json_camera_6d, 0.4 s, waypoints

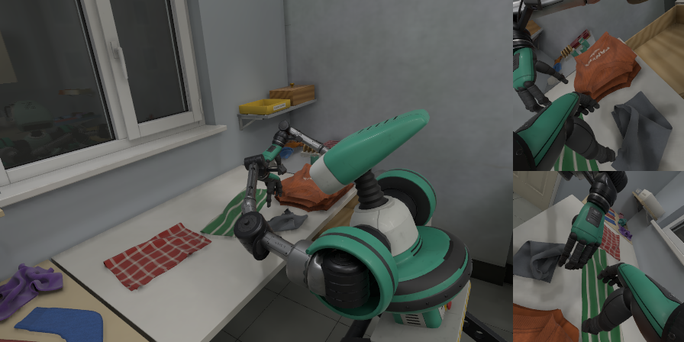R 67 20 1409, 3 94 35, -76 25 -60, 83, tips 15 -3 124, 21 96 126, 4 96 125, -13 97 122, -28 97 106. L 73 114 1288, 9 93 36, -47 36 -81, 84, tips 15 3 124, 21 -96 126, 4 -96 126, -13 -97 122, -27 -96 107. Base. Camera 1442, -9 -93 -35
{"right": {"position": [0.067, 0.020, 1.409], "rotation": [0.647, 0.253, -0.719, -0.762, 0.247, -0.598], "gripper": 0.083, "thumb": [0.015, -0.003, 0.124], "index": [0.021, 0.096, 0.126], "middle": [0.004, 0.096, 0.125], "ring": [-0.013, 0.097, 0.122], "little": [-0.028, 0.097, 0.106]}, "left": {"position": [0.073, 0.114, 1.288], "rotation": [0.879, 0.097, -0.466, -0.468, 0.358, -0.808], "gripper": 0.084, "thumb": [0.015, 0.003, 0.124], "index": [0.021, -0.096, 0.126], "middle": [0.004, -0.096, 0.126], "ring": [-0.013, -0.097, 0.122], "little": [-0.027, -0.096, 0.107]}, "base": [0.000, 0.000, 0.000]}

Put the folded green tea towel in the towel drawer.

{"right": {"position": [0.067, 0.020, 1.409], "rotation": [0.647, 0.253, -0.719, -0.762, 0.248, -0.598], "gripper": 0.083, "thumb": [0.015, -0.002, 0.124], "index": [0.021, 0.095, 0.126], "middle": [0.004, 0.096, 0.125], "ring": [-0.013, 0.096, 0.122], "little": [-0.028, 0.097, 0.106]}, "left": {"position": [0.073, 0.114, 1.288], "rotation": [0.879, 0.097, -0.466, -0.468, 0.358, -0.808], "gripper": 0.084, "thumb": [0.015, 0.003, 0.125], "index": [0.021, -0.095, 0.126], "middle": [0.004, -0.096, 0.126], "ring": [-0.013, -0.096, 0.122], "little": [-0.028, -0.097, 0.106]}, "base": [0.059, -0.006, -0.001]}
